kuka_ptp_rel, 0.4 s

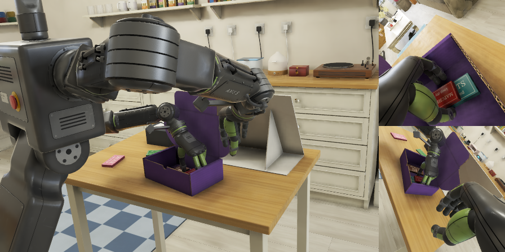R joints 57 112 -75 121 143 -44 -76, 303 -364 1021, 13 17 -98, 54 82 22, 26, tips 15 26 124, 21 67 126, 3 67 125, -12 68 121, -28 70 110. L joints 40 9 -58 84 59 -67 -36, 414 -93 832, 1 -2 -100, -2 100 -2, 54, tips 15 -10 124, 24 -79 126, 6 -78 125, -10 -41 60, -22 -40 55. Torso joints 473. Base. Camera -324 -918 1335, 64 71 -29, 73 -68 -8

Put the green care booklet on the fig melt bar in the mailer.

L: PTP_REL {A1 0.60, A2 0.22, A3 0.30, A4 1.41, A5 0.12, A6 -1.16, A7 1.18}
L: GRIP(49.3)
L: SET_thumb({thumb_x 0.0, thumb_y -1.0, thumb_z 0.0})
L: SET_ring({ring_x 0.1, ring_y -0.9, ring_z 0.3})
L: SET_little({little_x -1.0, little_y -0.9, little_z 0.0})
